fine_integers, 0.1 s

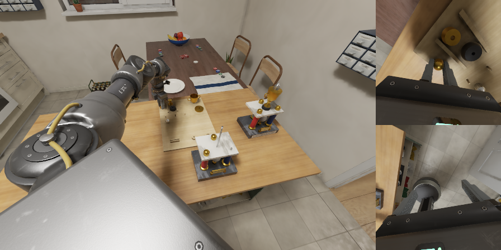R 527 -352 265, 0 0 -100, 0 -100 0, 110. L 546 655 23, 0 0 -100, -13 -99 0, 22. Base. Head 41 48. Camera 110 52 638, 51 44 -74, 65 -76 0
52744,-35172,26489,-31414,-2,12,11000,54640,65523,2310,31340,-2109,36,2214,0,0,0,7109,8344

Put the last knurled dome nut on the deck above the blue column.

52738,-35198,26483,-31412,-3,8,11000,54645,65389,3086,31345,-2108,38,2,-2,0,4,7106,8343
